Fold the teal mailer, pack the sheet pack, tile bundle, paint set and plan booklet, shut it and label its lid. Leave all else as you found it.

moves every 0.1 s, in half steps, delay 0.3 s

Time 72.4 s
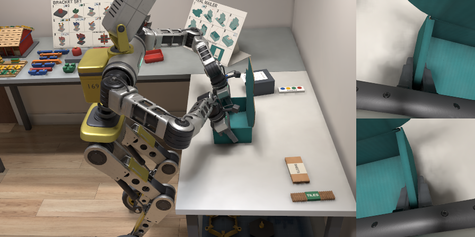C535 R538750560550587497495499400009e485688495 L541749614539592497495498400010e502691686

L501518502500500496500
L503524501499500487504
L503534501498500484500
L503542501499500486500e493518505
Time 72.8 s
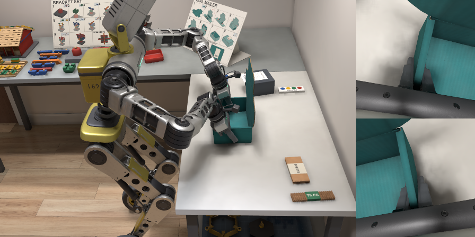C535 R538750560550587497495499400009e485688495 L541749615539592498495500400009e502691685

L499542503499500492500
L496540501
hold
hold
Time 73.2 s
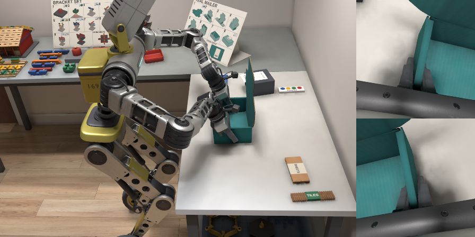C535 R538750560550587497495499400009e485688495 L542750614548588498495500400010e502692686

R505504502501498504517 L494518500500500504517
R509498501501498508523 L494500500500500506523
R508488499502500510500 L496484500499500509500
R500472500501500514500 L497470499500500511500
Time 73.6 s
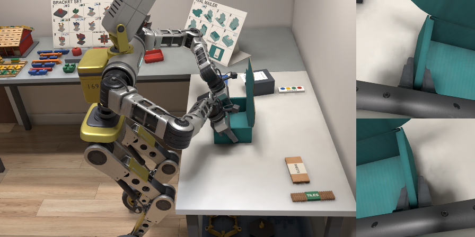C535 R538750560550587497495499400009e485688495 L543750614550587498495500400009e502692686

R491450499502500521500 L493450503502500521500
R487430501501500530500e510454503 L486430501501500530500
R483420500502500533500e511450506 L481420501502500532500
R481416501502500532500e513452510 L483420500501500530500
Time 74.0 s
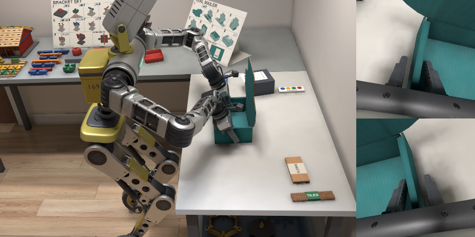C535 R539747560543590498495500400032e486686496 L541747614543590498495500400032e502690686

R480412486501500519500e498456494 L493430498499500513500e508464493
R477408468e480456476 L504444499498500494500
R466416447499500498500 L504468499
R459430434499500496500 L502492499500500496500
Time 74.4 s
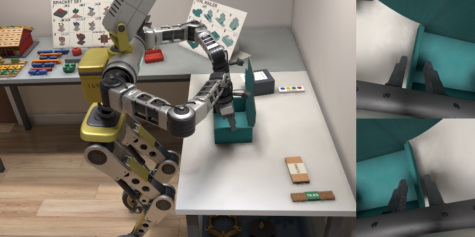C535 R536731560522597499495500400032e488676497 L538731615523597499495500400032e505682684

R456436427
R453438424499500496500
R453438424499500496500
R456436427499500496500
